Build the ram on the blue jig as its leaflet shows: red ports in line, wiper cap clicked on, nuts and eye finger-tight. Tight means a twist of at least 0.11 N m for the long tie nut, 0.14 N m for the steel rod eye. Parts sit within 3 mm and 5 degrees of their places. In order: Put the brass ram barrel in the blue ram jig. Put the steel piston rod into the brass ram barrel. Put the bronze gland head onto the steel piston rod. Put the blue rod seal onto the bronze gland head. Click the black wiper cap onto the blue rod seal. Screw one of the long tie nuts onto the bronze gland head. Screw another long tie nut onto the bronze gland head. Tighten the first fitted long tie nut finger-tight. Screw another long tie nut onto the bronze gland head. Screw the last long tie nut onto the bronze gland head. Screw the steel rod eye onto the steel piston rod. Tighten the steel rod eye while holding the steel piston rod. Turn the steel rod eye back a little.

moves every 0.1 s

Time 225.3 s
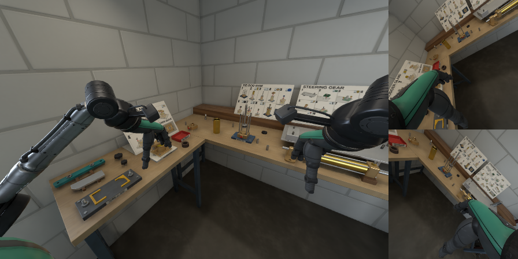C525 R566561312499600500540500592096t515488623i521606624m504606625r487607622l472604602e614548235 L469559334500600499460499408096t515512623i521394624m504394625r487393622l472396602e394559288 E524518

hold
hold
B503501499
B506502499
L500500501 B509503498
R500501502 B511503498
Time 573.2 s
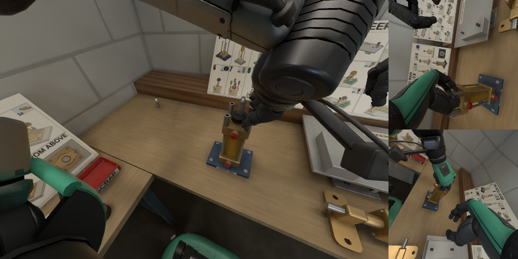C544 R580532291500600500428500569026t514526624i524567625m506567625r490540566l479539559e623523207 L531552306464587535422493438013t517467623i523438625m501440625r491460559l479461554e447483300 E524536

L503499502500450500500t498503501i501500500m504500500r500499507l500500506e555489484
L502500501500459501500m505503500
L501500501500470501500l500500504
L500500501500484500500m501504500
L499500500500493500500t501489497i499506498m500504498r499500500l500500499
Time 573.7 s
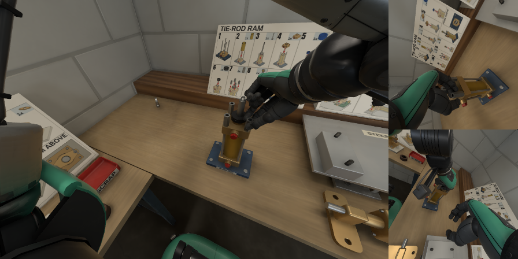C545 R580532291500600500428500569026t514526624i524567625m506567625r490540566l479539559e623523207 L531551306451587512465493407014t515470624i523439625m506442625r490459566l479461560e466480294 E524536

Lt502476492i498512496m499509495r499500497l501500497
Lt504468486i498516494m499513492r500500497
Lt503476489i498514495m500511494r500500497l501499497
L501499499500502500500t502482493i498512496m500508496r500500497
L501499498500512500500t503479491i497514495m500510495l500500498
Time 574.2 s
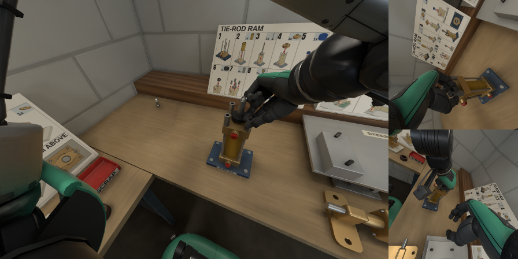C544 R580532291500600500428500569026t514526624i524567625m506567625r490540566l479539559e623523207 L531552306451586513464493407006t515463623i523440625m506444624r490460561l479460555e466480294 E524536

L500500497500524500500t503476489i497516494m499511494r500500497l500500498e479498505
L499500497500535500500t504472486i498517493m499513493l500500498
L498499496500540500500t503472487r500499497l500499498
L498499497500542500500m499512494l500499498e453510512
L498500497500542500500t502473487i496518493r500499498
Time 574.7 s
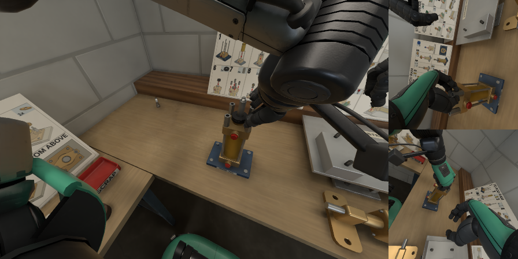C544 R580532291500600500428500569026t514526624i524567625m506567625r490540566l479539559e623523207 L531552306468586539416493446004t518462623i525441625m505446624r490459557l478459552e450482299 E524536

L498500498500541500500
L498500499500537500500r500499499l500499499e455521510
L499500499500524500500
L501500499500510500500t498476488i497519492r499499499
hold
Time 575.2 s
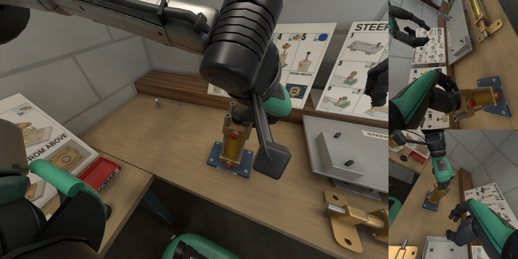C544 R580532291500600500428500569026t514526624i524567625m506567625r490540566l479539559e623523207 L530552306487586549401493486003t520461622i524439625m505446624r490458556l478458551e433490303 E524536

hold
Lt497482492i497515494m501508495
Lt499494498i499505499m500503499
Lt500501500i500499500m500499500
Li500499500
Lt500501500i500498500m500498500
Lt499501500i500497500m500497500
Lt499502500i500497500m500497499
